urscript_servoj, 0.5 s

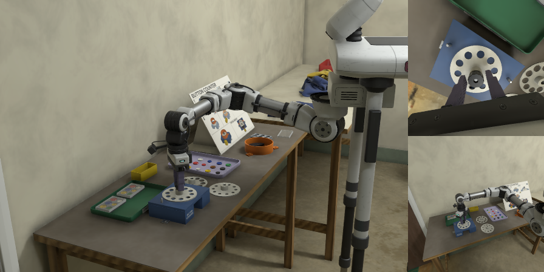R joints 19 103 -91 91 -78 88 43, 733 249 92, 0 0 -100, 47 -88 0, 40. Torso joints 559. Base. Camera 363 1716 781, 18 -93 -32, -98 -18 -3
servoj([0.3323, 1.7898, -1.5945, 1.5802, -1.3550, 1.5441, 0.7559])
rq_move(163)
set_torso([0.559])
set_base([0.000, 0.000, 0.0000])

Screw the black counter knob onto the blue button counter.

servoj([0.3294, 1.7406, -1.5470, 1.5774, -1.4031, 1.5942, -0.3173])
